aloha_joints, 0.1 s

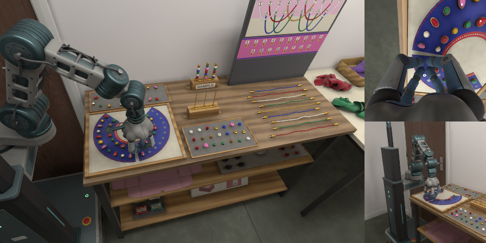R joints 105 1 17 111 0 51 -69, -83 -506 61, 0 0 -100, 80 -60 0, 12, tips 0 -16 156, 17 0 157, 0 15 156, -15 0 156. Torso joints 540. Base. Camera -612 -480 787, 63 -23 -74, -26 -96 7
[1.838, 0.013, 0.300, 1.939, -0.003, 0.899, -1.204, 0.08, 0.000, -0.016, 0.156, 0.017, 0.000, 0.157, 0.000, 0.015, 0.156, -0.015, 0.000, 0.156, 0.540, 0.000, 0.000, 0.000]

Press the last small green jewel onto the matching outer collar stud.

[1.768, 0.013, 0.196, 2.079, -0.002, 0.863, -1.099, 0.11, 0.000, -0.017, 0.157, 0.019, 0.000, 0.158, 0.000, 0.018, 0.157, -0.018, 0.000, 0.157, 0.541, 0.000, 0.000, 0.000]
